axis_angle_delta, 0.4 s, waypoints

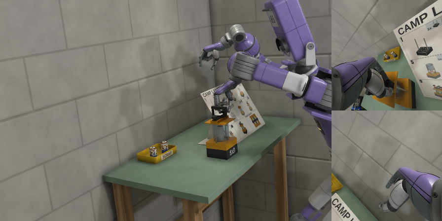R 464 -395 381, 32 -11 -94, 89 -30 34, 28, tips 16 17 124, 15 77 126, 6 44 74, -10 40 66. L 418 -152 201, 0 18 -98, -100 -4 -1, 12, tips 16 -26 125, 16 -64 125, 6 -43 74, -10 -40 66. Base. Camera 588 1597 643, 5 -97 -23, -99 -3 -11

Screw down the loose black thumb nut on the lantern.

right position: 0.1 0.0 0.0; rotation: -0.59 0.71 -0.38 0.6; gripper: 2.7; thumb: 0.0 0.0 0.0; index: 0.0 0.0 0.0; middle: 0.0 0.0 0.0; ring: 0.0 0.0 0.0
left rotation: 0.00 0.01 -1.00 45.0; gripper: 0.0; thumb: 0.0 -1.5 -0.5; index: 0.2 1.1 -0.4; middle: 0.0 0.0 -0.5; ring: 0.0 0.0 -0.4
base: 0.0 0.0 0.0
